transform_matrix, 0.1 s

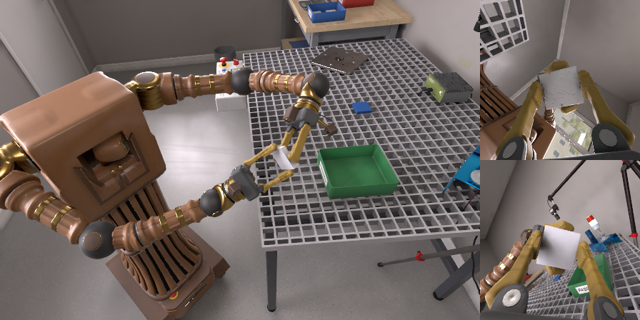R 574 262 222, 47 75 46, 69 0 -72, 59. L 578 286 222, 20 -87 -46, 71 -19 68, 62. Camera 866 -137 732, -52 47 -71, 73 68 -8
right matrix: 0.541 0.695 0.475 0.574 -0.662 0.003 0.750 0.262 0.519 -0.719 0.461 0.222; gripper: 0.059
left matrix: 0.673 0.711 0.205 0.578 0.463 -0.188 -0.866 0.286 -0.577 0.677 -0.456 0.222; gripper: 0.062

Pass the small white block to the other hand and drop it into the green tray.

right matrix: 0.540 0.696 0.473 0.573 -0.662 0.006 0.749 0.261 0.519 -0.718 0.464 0.223; gripper: 0.050
left matrix: 0.668 0.714 0.211 0.578 0.469 -0.183 -0.864 0.286 -0.578 0.676 -0.457 0.222; gripper: 0.088
